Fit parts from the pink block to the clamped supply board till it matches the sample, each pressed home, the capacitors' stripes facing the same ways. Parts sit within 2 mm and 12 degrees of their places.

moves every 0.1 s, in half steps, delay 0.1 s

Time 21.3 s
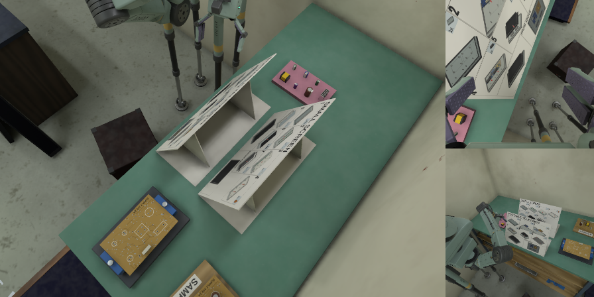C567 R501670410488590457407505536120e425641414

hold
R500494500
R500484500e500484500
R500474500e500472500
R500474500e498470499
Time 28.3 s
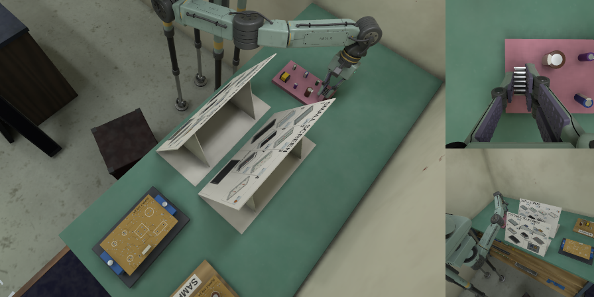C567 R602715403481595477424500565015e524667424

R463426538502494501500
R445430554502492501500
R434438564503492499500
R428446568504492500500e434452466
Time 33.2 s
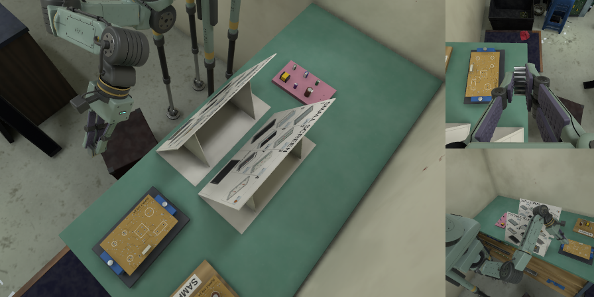C567 R422654314457577453426500567015e388642402

B526500484
hold
hold
hold
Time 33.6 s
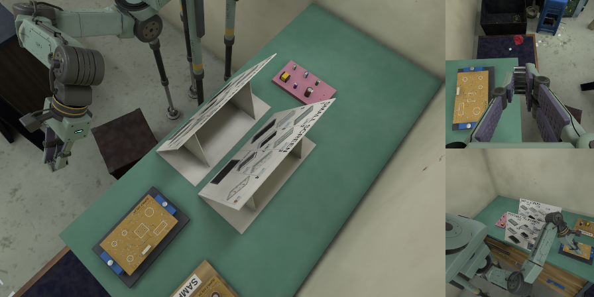C567 R409654308455577454429500570015e382642398

hold
hold
hold
hold
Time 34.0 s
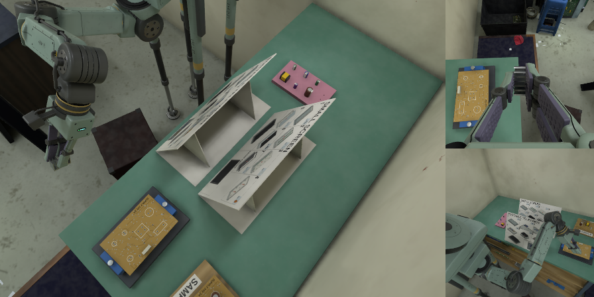C567 R410653309455577454429500570015e382642399

R514514489502500499500
R531530478506498495500
R550548465509498492500
R562558458510496488500
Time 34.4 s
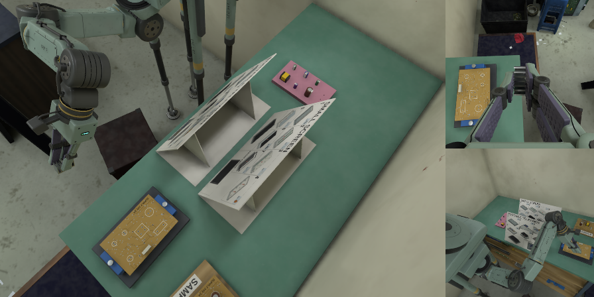C567 R414657306457579456428499569015e386644393

R570566452512496489500
R570566452512496489500e552530451
R570566452512496489500e558530452
R573566451510496488500e562534453
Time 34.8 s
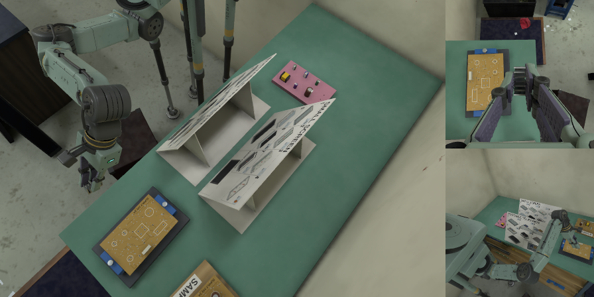C567 R429671296465586463426499568015e397651382

R573570451512496489500e567536455
R570568452512496489500
R567568455510496488500
R562566458509496490500
